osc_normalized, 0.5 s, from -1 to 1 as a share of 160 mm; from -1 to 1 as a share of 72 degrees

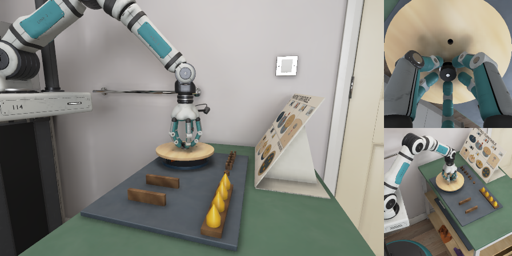R 563 293 84, 0 0 -100, 9 -100 0, 36, tips 0 -26 147, 24 -8 147, 16 21 147, -16 21 147, -24 -8 146. Base. Camera 928 -368 288, -45 87 -19, 89 46 0

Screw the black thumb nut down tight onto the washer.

[0.001, -0.003, 0.003, -0.003, 0.000, 0.801, 0.55, 0.000, 0.000, 0.000, 0.000, 0.000, 0.000, -0.007, 0.000, 0.000, 0.000, 0.000, 0.000, 0.000, 0.000, 0.000, 0.000, 0.000, 0.000]
